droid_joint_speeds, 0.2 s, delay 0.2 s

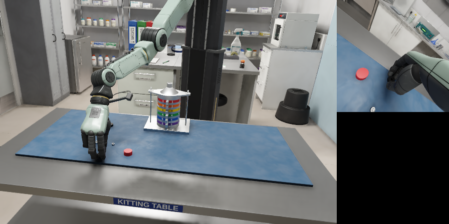R joints -6 46 31 21 -45 -36, 817 145 29, 0 0 -100, 86 51 0, 17, tips 20 38 149, 32 73 150, 8 74 150, -13 49 75. Torso joints 758. Base. Camera 1317 778 510, -75 -53 -38, -59 81 4

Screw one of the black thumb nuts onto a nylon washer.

[0.00, 0.02, -0.08, 0.02, 0.05, -0.03, 0.98, 0.000, 0.000, 0.000, -0.001, -0.005, -0.001, 0.000, 0.000, 0.000, 0.000, 0.003, -0.005, 0.023, 0.000, 0.000, 0.00]
